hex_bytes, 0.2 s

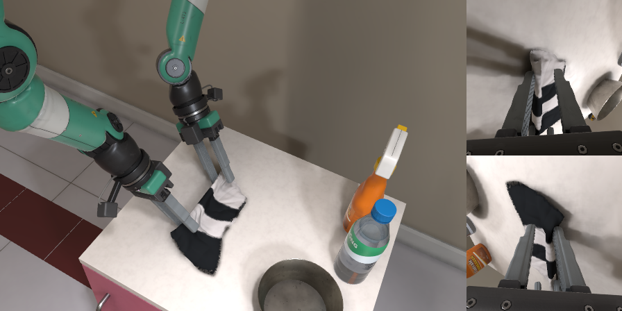R -41 683 437, 56 82 -13, -66 54 52, 25. L 23 684 553, 41 81 -41, 79 -54 -28, 26. Base. Camera 1451, 5 74 67, 100 -7 0

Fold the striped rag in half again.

7FE7E67DB800800800A3D7FF8147DA800800800AB3800800800
